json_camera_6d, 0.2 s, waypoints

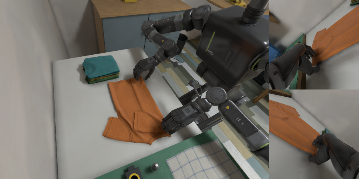R 42 -65 802, -31 68 67, -88 8 -48, 43, tips 15 18 124, 21 76 125, 4 76 125, -13 76 122, -28 79 110. L 157 157 629, -30 68 67, 88 -8 48, 43, tips 15 -18 124, 21 -76 125, 4 -76 125, -12 -77 122, -28 -79 109. Base. Camera 1364, 7 -64 -77
{"right": {"position": [0.042, -0.065, 0.802], "rotation": [0.375, 0.732, -0.569, -0.875, 0.077, -0.478], "gripper": 0.043, "thumb": [0.015, 0.018, 0.124], "index": [0.021, 0.076, 0.125], "middle": [0.004, 0.076, 0.125], "ring": [-0.013, 0.076, 0.122], "little": [-0.028, 0.079, 0.110]}, "left": {"position": [0.157, 0.157, 0.629], "rotation": [-0.375, -0.731, 0.570, 0.875, -0.077, 0.477], "gripper": 0.043, "thumb": [0.015, -0.018, 0.124], "index": [0.021, -0.076, 0.125], "middle": [0.004, -0.076, 0.125], "ring": [-0.012, -0.077, 0.122], "little": [-0.028, -0.079, 0.109]}, "base": [0.000, 0.000, 0.000]}

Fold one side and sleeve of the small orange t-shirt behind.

{"right": {"position": [0.045, -0.074, 0.792], "rotation": [0.375, 0.730, -0.571, -0.898, 0.133, -0.420], "gripper": 0.044, "thumb": [0.015, 0.017, 0.124], "index": [0.021, 0.076, 0.125], "middle": [0.004, 0.076, 0.125], "ring": [-0.013, 0.077, 0.122], "little": [-0.028, 0.079, 0.109]}, "left": {"position": [0.159, 0.147, 0.619], "rotation": [-0.376, -0.729, 0.572, 0.898, -0.133, 0.420], "gripper": 0.044, "thumb": [0.015, -0.018, 0.124], "index": [0.021, -0.077, 0.125], "middle": [0.004, -0.076, 0.125], "ring": [-0.012, -0.077, 0.122], "little": [-0.028, -0.079, 0.109]}, "base": [0.000, 0.000, 0.000]}
